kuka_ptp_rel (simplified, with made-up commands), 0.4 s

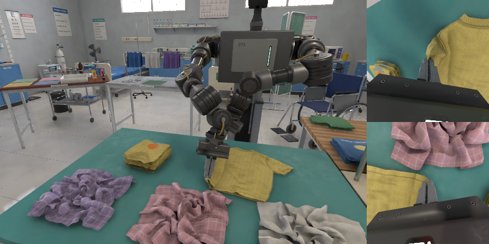R joints 67 6 -64 46 -74 -46 99, 687 -130 823, 30 -9 -95, 25 -95 17, 2. L joints 82 -3 -103 87 -56 -8 -26, 463 -116 855, 2 -35 -94, 40 86 -32, 3. Torso joints 751. Base. Camera 1306 -47 1277, -89 -25 -37, -27 96 0

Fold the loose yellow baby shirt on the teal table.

R: PTP_REL {A1 -0.62, A2 1.00, A3 -1.05, A4 -0.13, A5 1.56, A6 1.43, A7 -4.12}
R: GRIP(0.0)
L: PTP_REL {A1 -0.98, A2 -4.45, A3 -2.56, A4 -4.25, A5 1.69, A6 -1.27, A7 -5.78}
L: GRIP(0.0)
